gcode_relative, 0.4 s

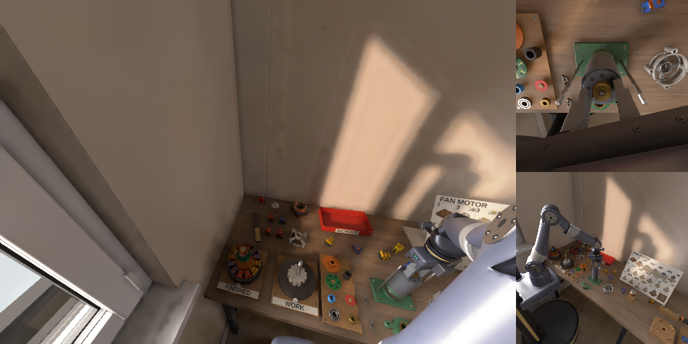R 424 -226 175, 1 0 -100, 36 -93 1, 33. Base. Camera 24 179 764, 77 24 -59, 30 -95 0

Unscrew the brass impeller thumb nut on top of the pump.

G91 G1 X-0.7 Y-0.2 Z0.7 A0.1 B0.1 C-11.1 S1.0
